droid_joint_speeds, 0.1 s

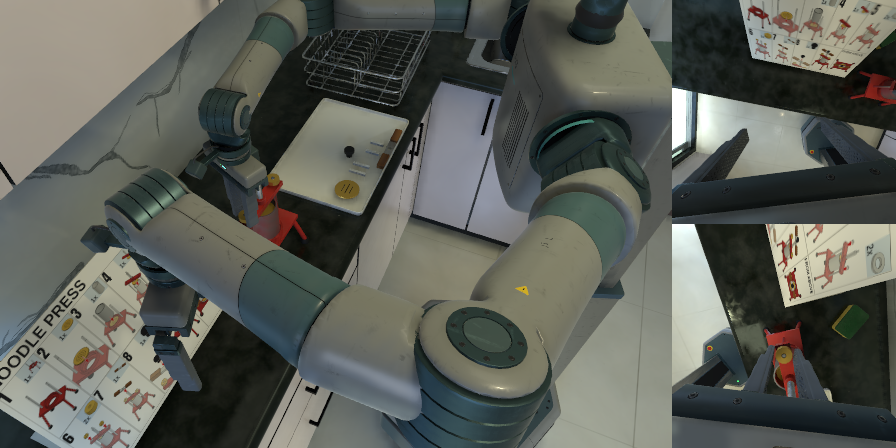R joints 89 7 -93 83 -91 87 -152, 619 61 1073, 0 0 -100, 74 -67 0, 34. L joints 125 55 -122 96 -72 86 -145, 600 413 1230, 0 0 -100, 0 -100 0, 128. Torso joints 853. Camera 397 749 1891, 3 -64 -77, -100 -6 0

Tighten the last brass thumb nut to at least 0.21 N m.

[0.00, 0.00, 0.00, 0.00, 0.00, 0.00, 0.00, 0.74, 0.00, 0.00, 0.00, 0.00, 0.00, 0.00, 0.00, 0.00, 0.000]
